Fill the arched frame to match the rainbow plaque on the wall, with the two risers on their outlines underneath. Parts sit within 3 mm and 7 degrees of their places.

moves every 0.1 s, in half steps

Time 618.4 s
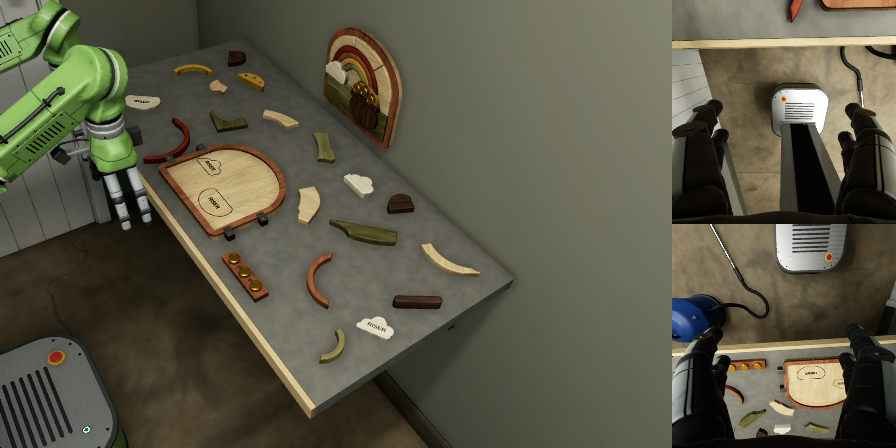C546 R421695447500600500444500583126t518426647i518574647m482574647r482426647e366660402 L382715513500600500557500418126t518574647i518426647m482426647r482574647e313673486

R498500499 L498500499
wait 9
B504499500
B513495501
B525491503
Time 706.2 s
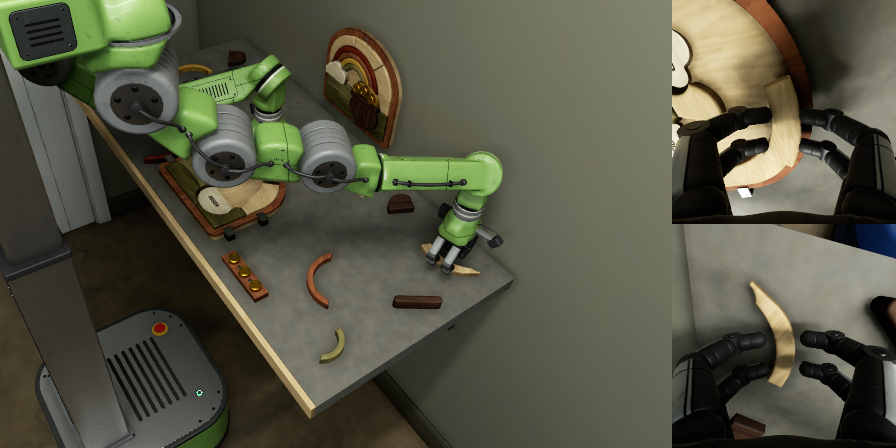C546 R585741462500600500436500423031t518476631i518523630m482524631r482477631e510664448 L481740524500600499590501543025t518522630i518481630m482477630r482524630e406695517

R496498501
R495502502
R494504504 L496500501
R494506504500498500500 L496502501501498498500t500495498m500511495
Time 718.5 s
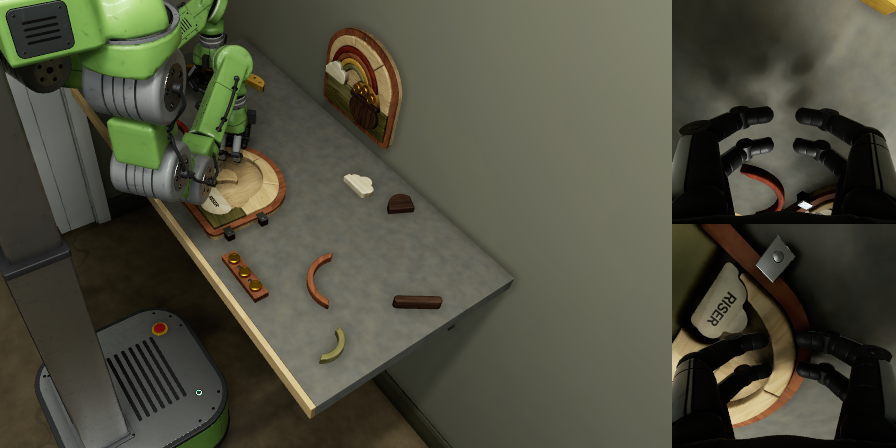C546 R461744540500600500514500599025t518478630i518519630m482521630r482479630e446699466 L441737592500600499597500475020t518518631i518482631m482482630r482518631e394687532

R499494497r500501500 L501498496
R499488497i500502500r500500501 L507498492
R501484496500498500500m500501501 L516498484
R512480491500496500500t500500501r500499501 L534498470
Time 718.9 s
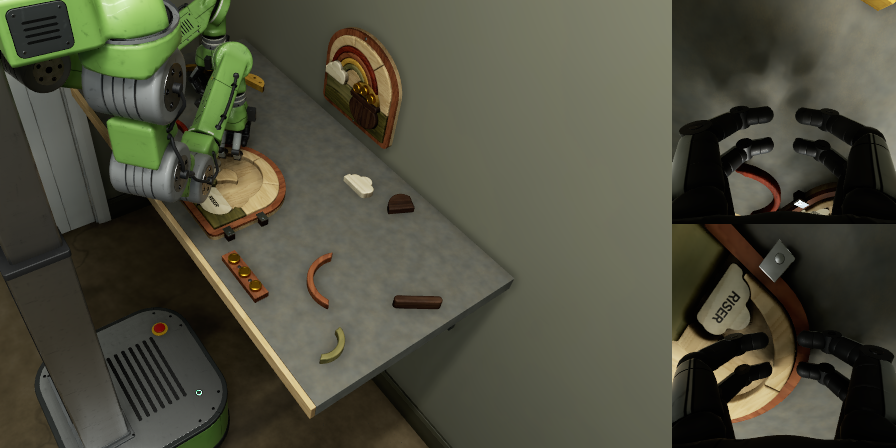C546 R461741539500600500513500599027t518478630i518521630m482521630r482479630e446698466 L444737590500600500597500475020t518518631i518482631m482482630r482518631e395687531

R522478485500490500500t500503501i500498501m500498501r500502501 L551498452
R544480471500482500500t500502500i500498500m500498499r500503499 L562498431
R566484457500472500500t500504498i500494498m500494497r500506497 L567498413
R591490441500460500500t501500500i500499500m500499500r500501500 L557498399
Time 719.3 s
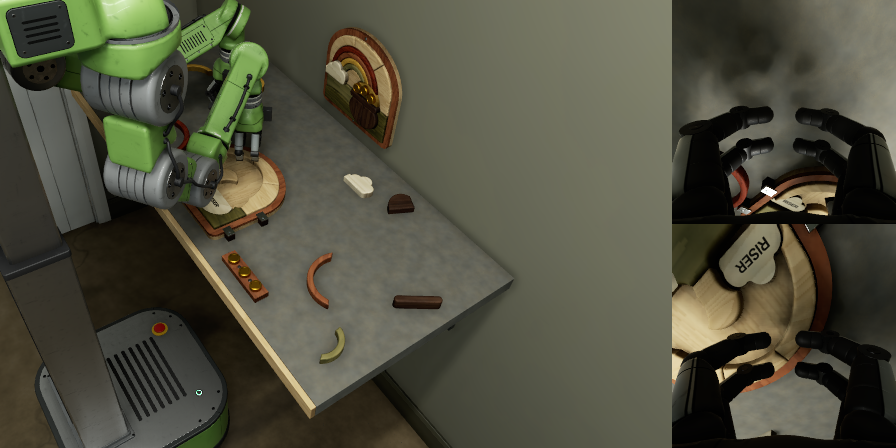C546 R472737533500600501496499600021t518481629i518518629m482518629r482483629e448697463 L457737574499600500597501475020t518518631i518482631m482482630r482518631e397688528

R605496424500452500500t500502499i500496499m500496499r500504499 L540498391
R608498415500450500500t500500502i500501502m500501502r500498502 L519498386
R604498409498450499500t500501500i500497500m500498500r500503500 L497498387
R599498405499450497500t500500501i500502501m500502501r500498501 L482500400
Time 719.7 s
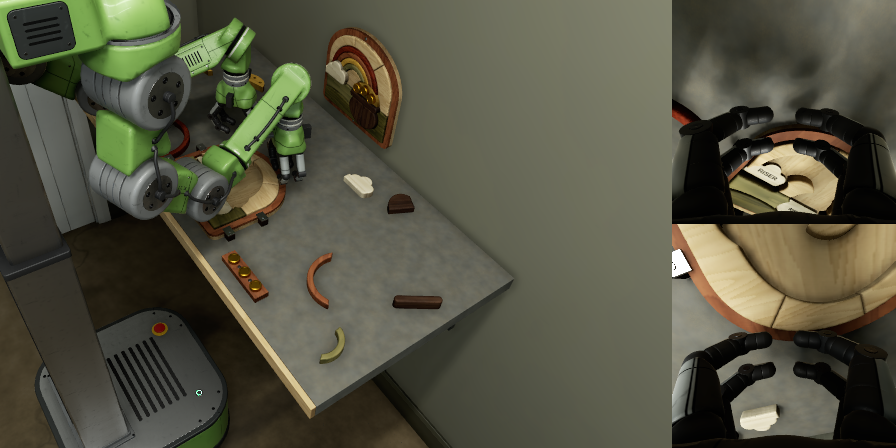C546 R495737514499600501460499592019t518482630i518517630m482517630r482483630e452696454 L460737550500600501597500475020t518518631i518482631m482482630r482518631e392689520

R596500402499450497500 L475500419
R591500396499448497500 L479500446
R586500393499448497500 L485500469
R580500388498450499500 L490500486
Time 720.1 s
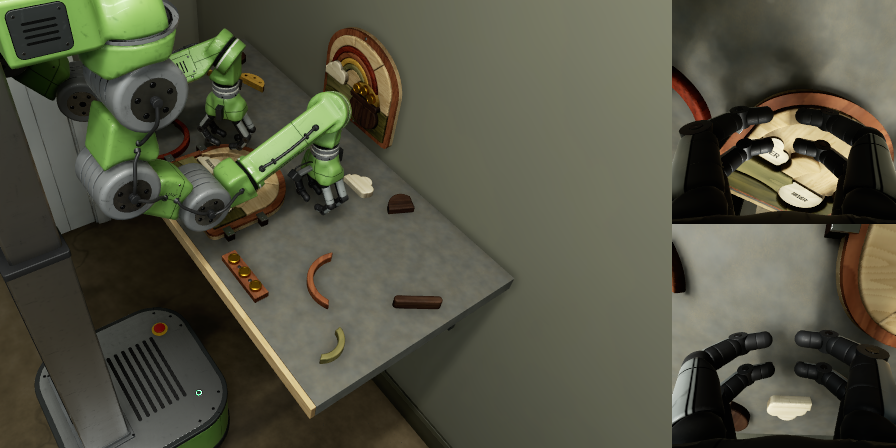C546 R515737492499600501428498570021t518482631i518518631m482518630r482482631e455693447 L456737540500600500597500475020t518518631i518482631m482482630r482518631e385690516

R575500384499450497500 L496500494
R568500380499448497500
R561500375497448497500
R555498373497450497500
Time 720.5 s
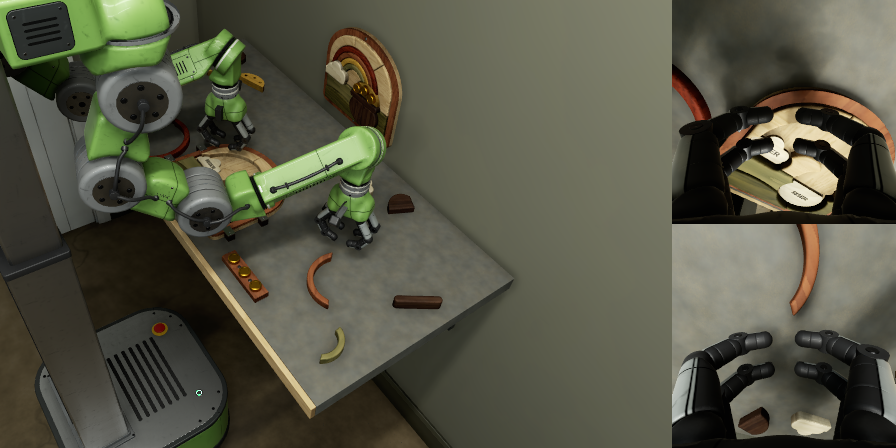C546 R529737466499600501408499538021t518482631i518518631m482518630r482482631e458691442 L456737540500600500597500475020t518518631i518482631m482482630r482518631e385690516

R551498374498450499500
R540500387498456499500
R529500406498464499500
R519498435497474497500
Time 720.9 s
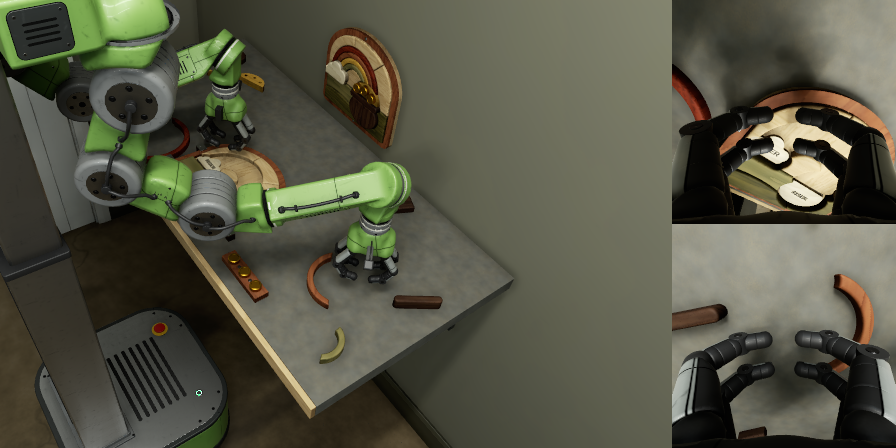C546 R537737443499600501400499509021t518482631i518518631m482518630r482482631e462688437 L456737540500600500597500475020t518518631i518482631m482482630r482518631e385690516

R510498459497484497500
R502498482498492499500
R500498494
Re496484501
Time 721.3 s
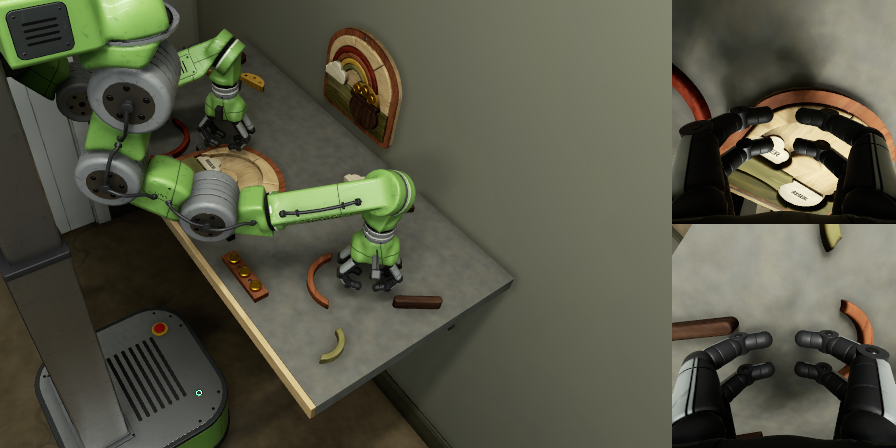C546 R538737439499600500400499504021t518482631i518518631m482518630r482482631e463687436 L456737540500600500597500475020t518518631i518482631m482482630r482518631e385690516

Re496486501
hold
hold
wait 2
R497498501
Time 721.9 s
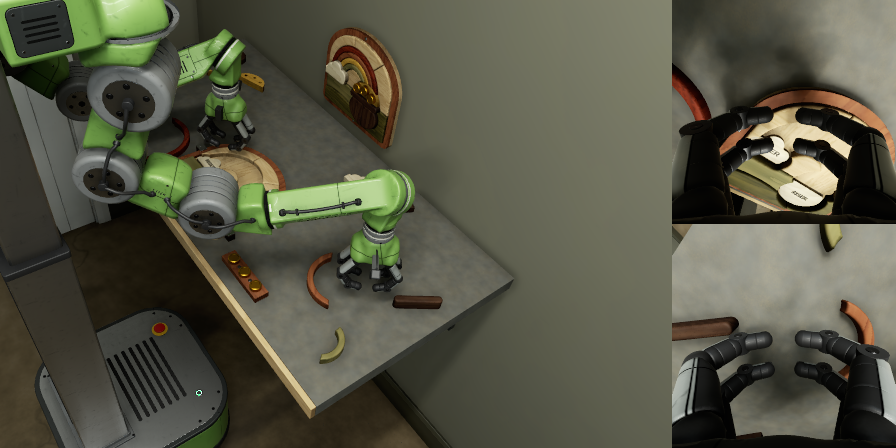C546 R538737439499600500400499504021t518482631i518518631m482518630r482482631e462685436 L456737540500600500597500475020t518518631i518482631m482482630r482518631e385690516

R497496503 L497500501
hold
hold
hold
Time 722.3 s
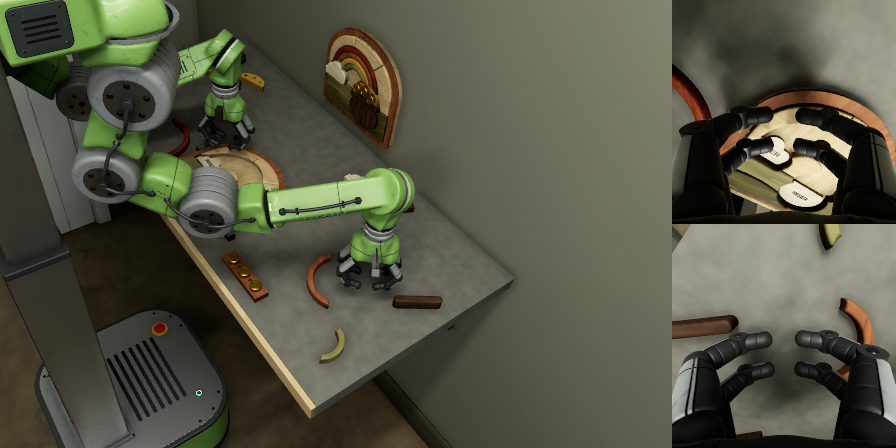C546 R538737440499600500400499504021t518482631i518518631m482518630r482482631e462685436 L456737540500600500597500475020t518518631i518482631m482482630r482518631e385690516

B497503500
B489512500
B478523500
R487492502 B469532500
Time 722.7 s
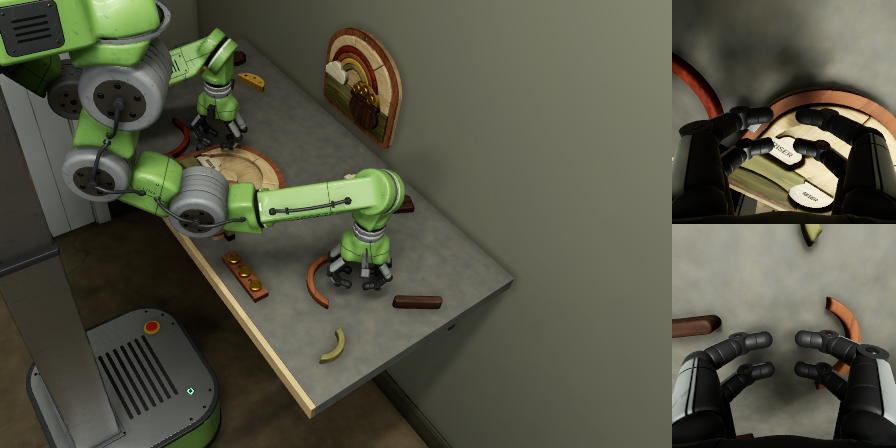C546 R531738441499600500400499504021t518482631i518518631m482518630r482482631e455685437 L449738541499600500597501475020t518518631i518482631m482482630r482518631e378690517

B464535500
B466534500
B473527500
B485515499
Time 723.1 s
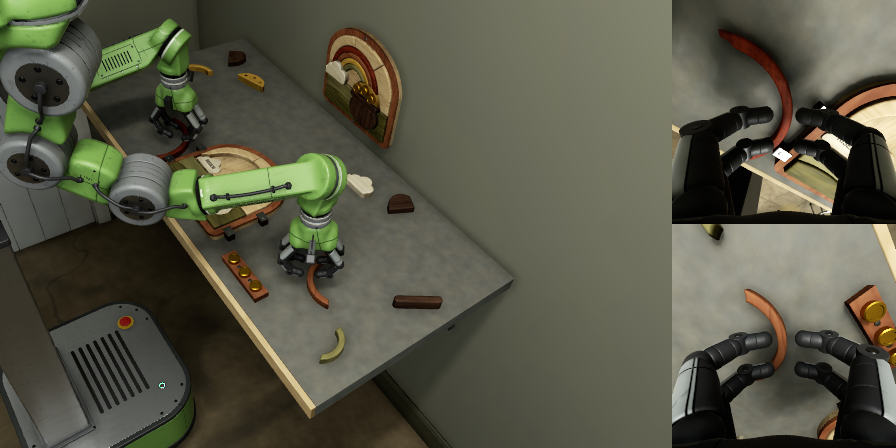C546 R508736444501600500400501504021t518482631i518519631m482518630r482482631e436685440 L426737545501600499597499475020t518518631i518482631m482482630r482518631e358690520

hold
hold
hold
hold
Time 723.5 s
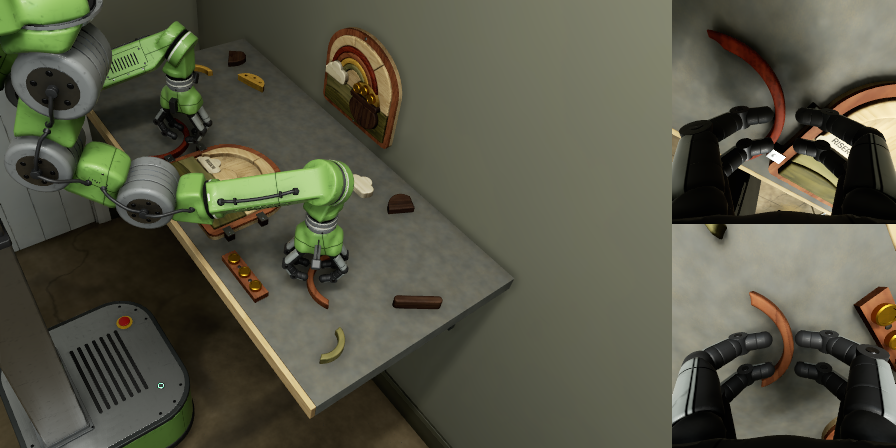C546 R512738444499600500400499504021t518482631i518519631m482518630r482482631e435685440 L430738544499600500597501475020t518518631i518482631m482482630r482518631e357690520

hold
hold
L493498502
hold
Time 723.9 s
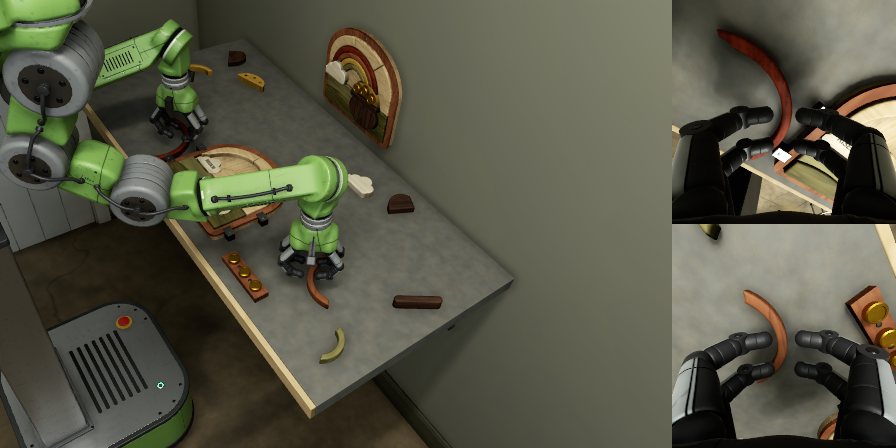C546 R509737444500600500400500504021t518482631i518519631m482518630r482482631e434685440 L428737544500600500597500475020t518518631i518482631m482482630r482518631e357690520

hold
hold
L497506501
L495514502500498500500
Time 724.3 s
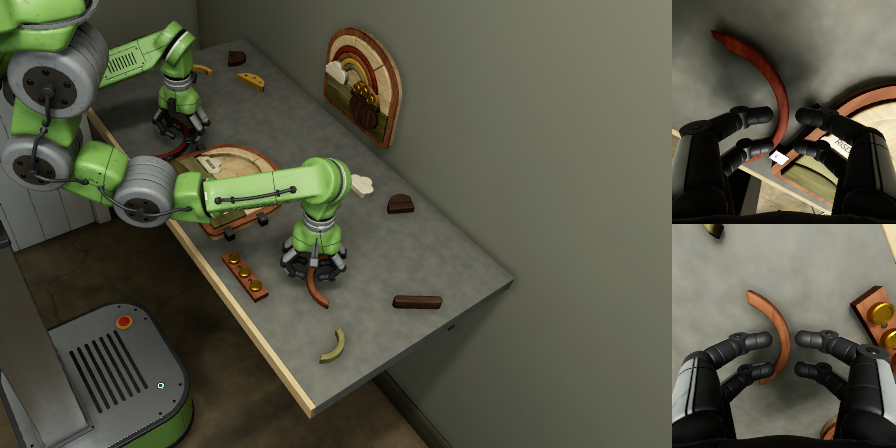C546 R511737444499600500400499504021t518482631i518519631m482518630r482482631e434685440 L429738544499600500597500475020t518518631i518482631m482482630r482518631e357690520

L495518502
L497520503
L499522502
L500520500
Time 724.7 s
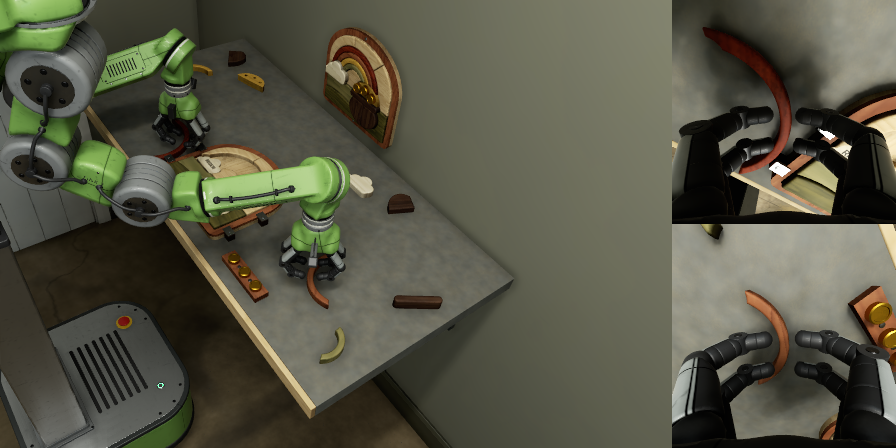C546 R510737444499600500400499504021t518482631i518519631m482518630r482482631e434685440 L428743545499600500597501476020t518518631i518482631m482482630r482518631e357692520

L498514499
L496508499
hold
hold
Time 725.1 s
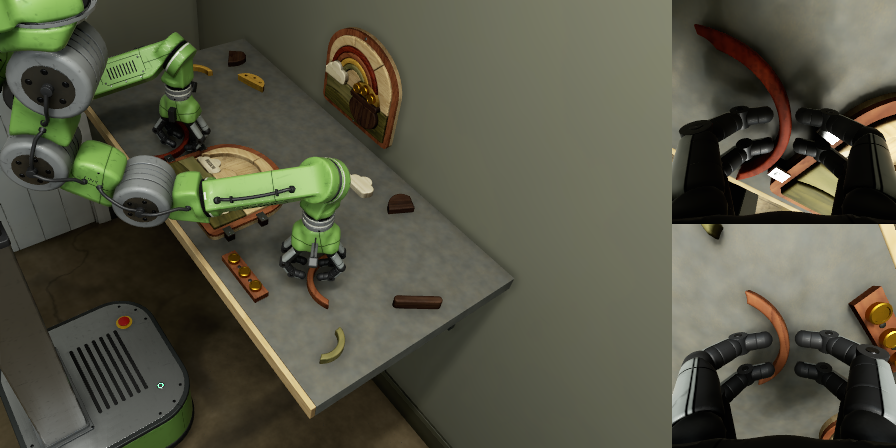C546 R510737444499600500400499504021t518482631i518519631m482518630r482482631e434685440 L428745545499600500597500476020t518518631i518482631m482482630r482518631e357693520

Lt500497500i500503500m500503500r500497500
Lt500495500i500505500m500505500r500495500
Lt500495500i500505500
Lt500496500i500505500m500505500r500495500
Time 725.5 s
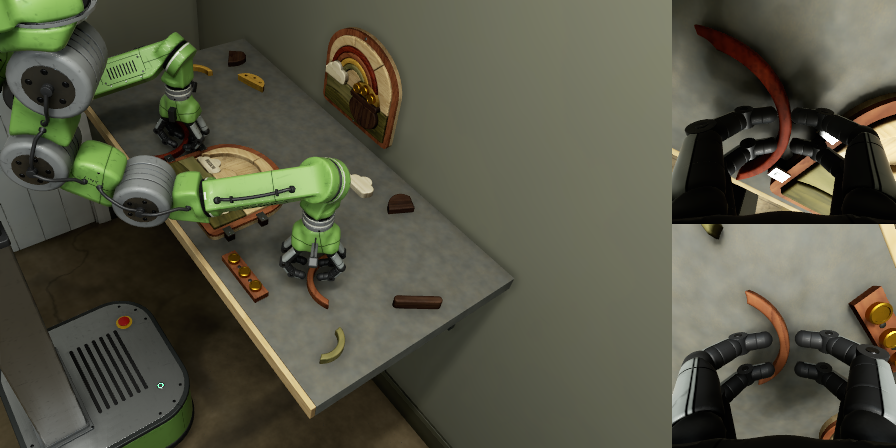C546 R510737444499600500400499504021t518482631i518519631m482518630r482482631e434685440 L428745545499600500597500476011t518513631i518486631m482486631r482514631e357693520

Lt500497500i500505500m500505500r500495500
Lt500502500i500501500m500502500r500495500
Lt500500498i500503498m500503498r500497498
Lt500497496i500507495m500507495r500493495
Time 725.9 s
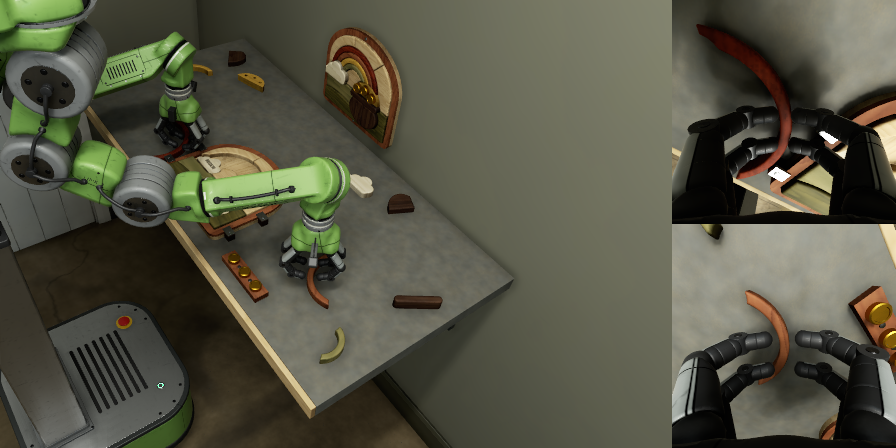C546 R510737444499600500400499504021t518482631i518519631m482518630r482482631e434685440 L428744545500600500597500476011t518514631i518487631m482487631r482513632e357693520

Lt500494496i500511493m500511493r500490493
Lr500489494
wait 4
L497500501
hold
hold
L496500499
hold
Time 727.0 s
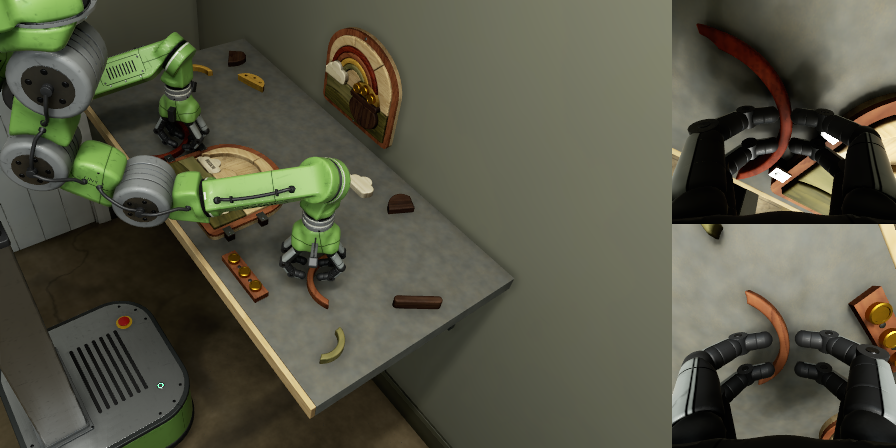C546 R510737444499600500400499504021t518482631i518519631m482518630r482482631e434685440 L428745545500600500597500476010t518513630i518487631m482487631r482513631e356693520

hold
L498492499
L498482499
L500474500
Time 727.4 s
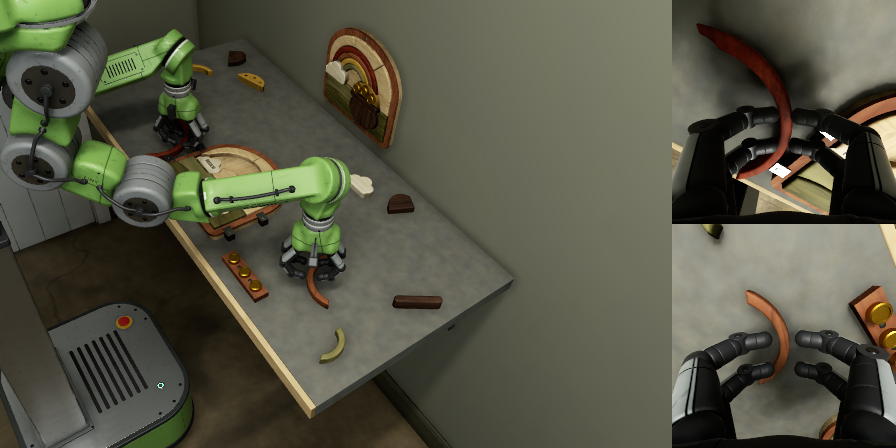C546 R510737444499600500400499504021t518482631i518519631m482518630r482482631e434685440 L428742545500600500597500476010t518513630i518487631m482487631r482513631e356692520

L500472500500498500500
L508474496500494500500
L518478491500488500500
L538478482500476500500
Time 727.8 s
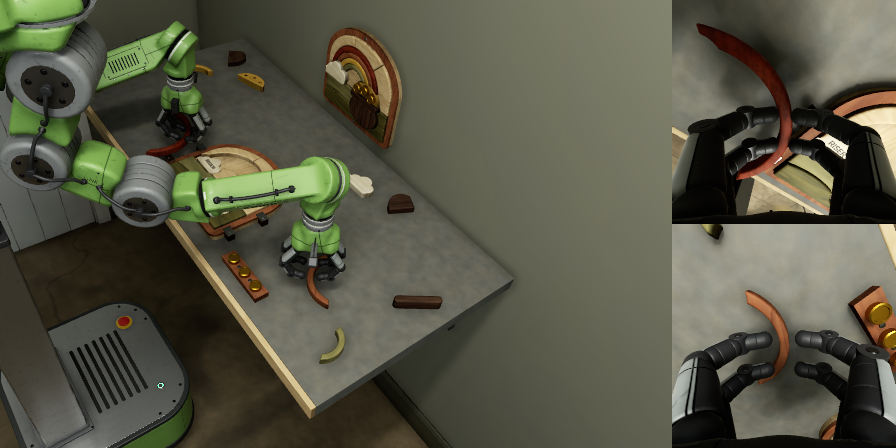C546 R510737444499600500400499504021t518482631i518519631m482518630r482482631e434685440 L431737544500600500599500483010t518513630i518487631m482487631r482513631e359691521

L561478472500464500500
L585486464500452500500
L602494457500442500500
L607496455501438498500
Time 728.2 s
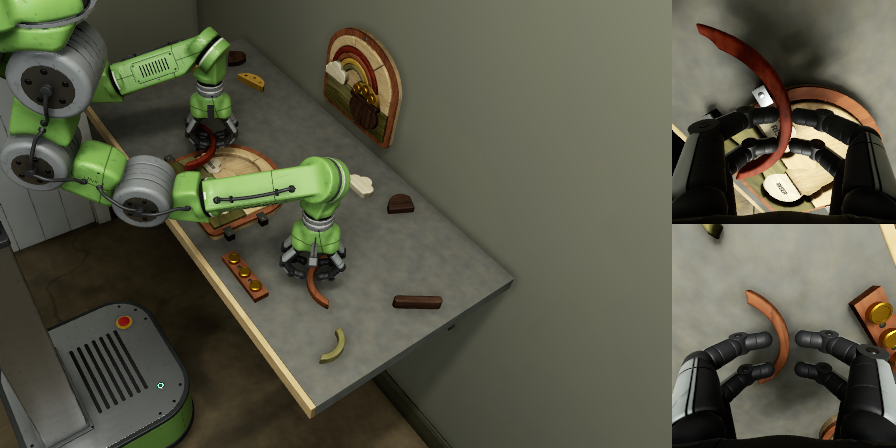C546 R510737444499600500400499504021t518482631i518519631m482518630r482482631e434685440 L451735536499600500598501521010t518513630i518487631m482487631r482513631e375690523

L605498454499438497500
L592498460499446497500
L575500467499454497500
L551510476499468497500
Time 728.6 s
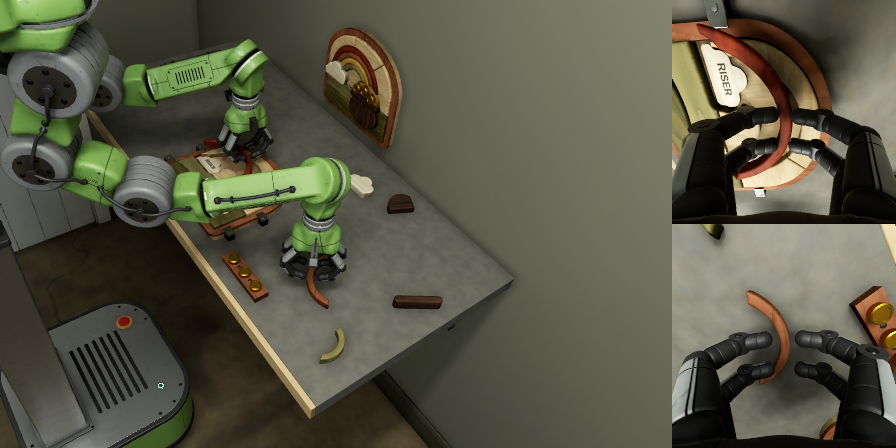C546 R510737444499600500400499504021t518482631i518519631m482518630r482482631e434685440 L470735527499600500583501556010t518513630i518487631m482487631r482513631e393688522

L530518487501480498500
L512514496
hold
L496500501499500497500
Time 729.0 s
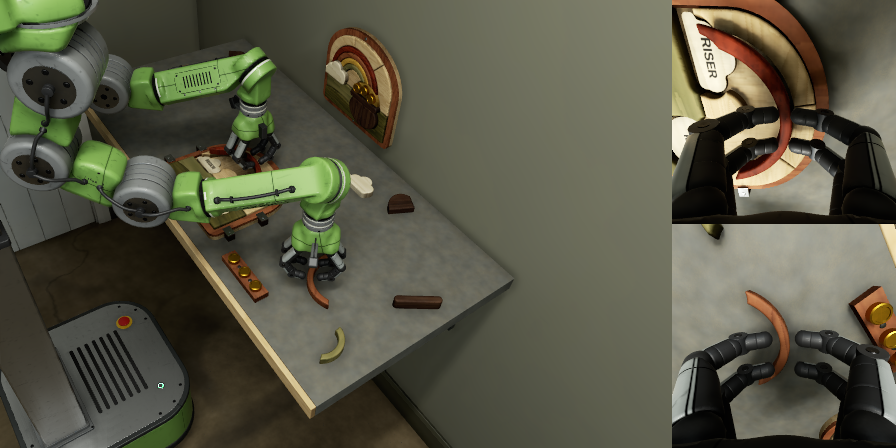C546 R510737444499600500400499504021t518482631i518519631m482518630r482482631e434685440 L473738526499600500580501560010t518513630i518487631m482487631r482513631e397688522

hold
hold
hold
R499500504 L500502500
R499502508 L500506500
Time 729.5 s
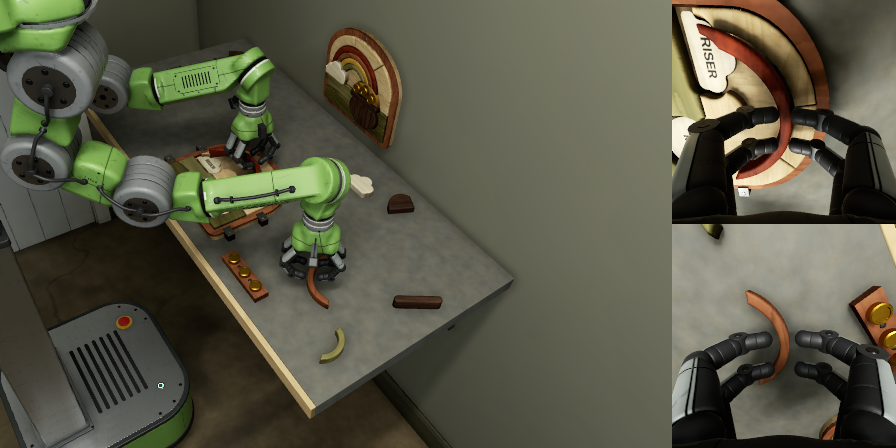C546 R510737444499600500400499504021t518482631i518519631m482518630r482482631e434685440 L473738526500600499580500560010t518513630i518487631m482487631r482513631e397689522

R499504510 L497506501
R499506508500498500500 L497504501
R499506508
R498508506 L498500499
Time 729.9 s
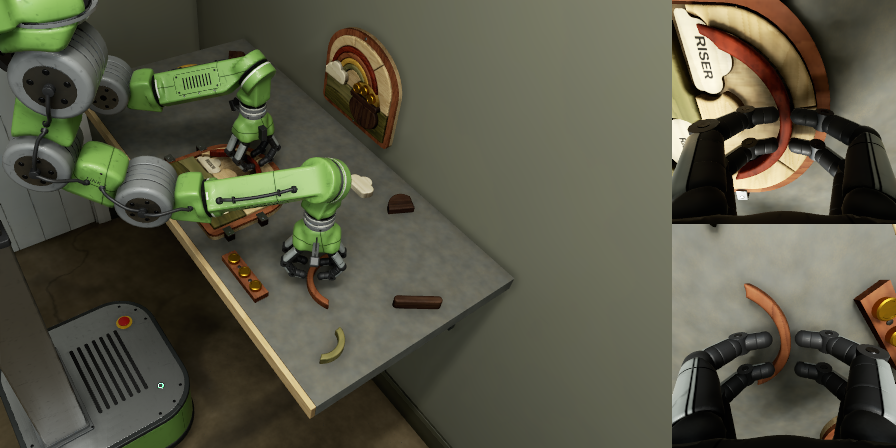C546 R511739446499600500400499503021t518482631i518519631m482518630r482482631e435686441 L473739526500600500580500560010t518513630i518487631m482487631r482513631e397689522

R497508501 L497502501
R497510501 L497502501
R497510501 L497502501
R497508501
